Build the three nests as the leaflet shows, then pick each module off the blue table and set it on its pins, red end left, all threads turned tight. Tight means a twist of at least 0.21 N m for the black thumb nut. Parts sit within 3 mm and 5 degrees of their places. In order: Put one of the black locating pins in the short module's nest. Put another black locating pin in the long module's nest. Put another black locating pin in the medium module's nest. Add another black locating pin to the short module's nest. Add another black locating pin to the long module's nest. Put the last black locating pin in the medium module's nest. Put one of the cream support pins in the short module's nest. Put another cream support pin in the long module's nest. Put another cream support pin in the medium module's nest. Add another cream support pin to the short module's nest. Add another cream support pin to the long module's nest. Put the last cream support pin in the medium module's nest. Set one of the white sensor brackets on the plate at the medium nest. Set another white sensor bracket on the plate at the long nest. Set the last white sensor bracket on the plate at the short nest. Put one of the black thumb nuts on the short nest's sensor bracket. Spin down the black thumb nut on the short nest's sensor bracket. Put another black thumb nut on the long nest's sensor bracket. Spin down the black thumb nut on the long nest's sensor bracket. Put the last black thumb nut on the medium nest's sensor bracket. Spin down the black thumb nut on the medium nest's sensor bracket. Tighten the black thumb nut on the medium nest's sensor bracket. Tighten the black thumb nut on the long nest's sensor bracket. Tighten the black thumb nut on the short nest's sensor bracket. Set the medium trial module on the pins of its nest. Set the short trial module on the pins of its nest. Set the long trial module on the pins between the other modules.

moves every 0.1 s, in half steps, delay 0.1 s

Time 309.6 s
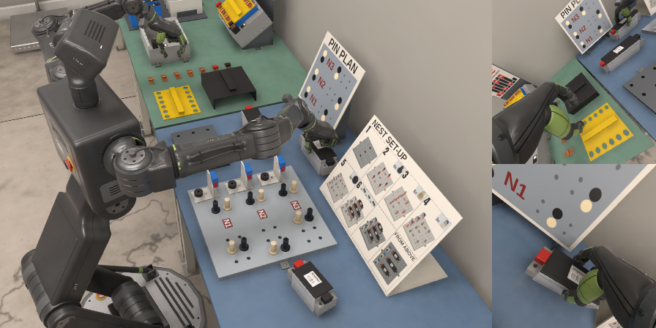C543 R560783576498600501592501539052t515514624i524581625m506581625r490540563l479539557e512707497 L435736647500600500403500474034t515477624i524428625m506429625r490460566l479461559e340706628

R500482498m499482495r500500497l500500498
R500476498r500500497l500500498
R498468498
R494460497r500501497l500501498
R487456496
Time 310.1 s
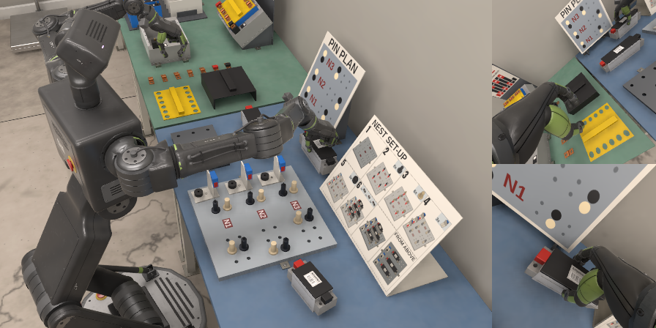C543 R560781576498600501592501538052t515514624i524581625m506581626r490540559l479540554e513705496 L435736647500600500403500474034t515477624i524428625m506429625r490460566l479461559e339706628

R481446495500498500500
R471444496r499501499l500501499
R461444495500498500500
R451448495500496500500
R443444494502494500500r500502499
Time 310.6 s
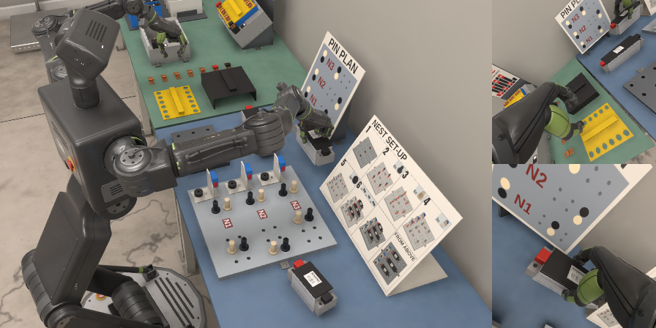C543 R554770575499600501592501540052t515514624i524581625m506581626r490542557l478541552e514697492 L435736647500600500403500474034t515477624i524428625m506429625r490460566l479461559e339706628

R432442493
R428444494500496500500
R426446494500494502500
R430450493500494502500e491462495
R434456493500494500500
